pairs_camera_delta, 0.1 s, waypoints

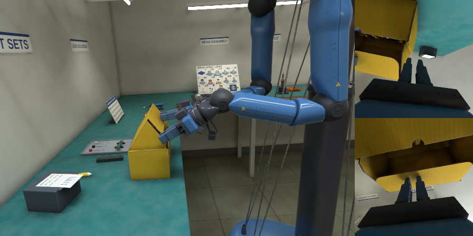R -55 -6 969, -98 22 3, 3 28 -96, 16. L -44 64 801, -80 52 29, -13 33 -94, 16. Base. Camera 449, -6 -96 -28

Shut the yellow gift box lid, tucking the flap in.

R: position x=-1 y=+1 z=+1 rotation rx=+0.1 ry=+0.3 rz=-0.1 grip=+1 | L: position x=-39 y=-12 z=-8 rotation rx=+3.2 ry=+12.6 rz=-6.6 | base forward=+0 left=+0 turn_left=+0.0
